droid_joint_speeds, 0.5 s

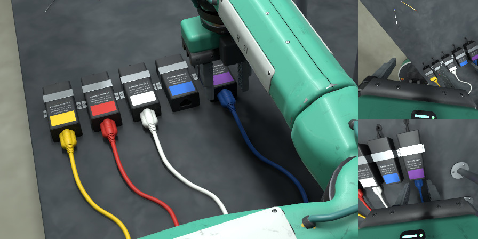R joints 86 46 -77 97 -92 99 6, 616 -253 41, 1 1 -100, 70 -71 0, 42. L joints 114 20 -96 79 112 -97 59, 629 61 200, 0 0 -100, 0 -100 0, 110. Torso joints 441. Camera 35 -548 624, 59 39 -70, 48 -87 -8

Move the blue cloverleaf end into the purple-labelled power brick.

[0.27, -0.05, -0.05, 0.17, 0.25, 0.10, 0.27, 0.61, 0.00, 0.00, 0.00, -0.01, 0.00, 0.00, 0.00, 0.00, -0.001]
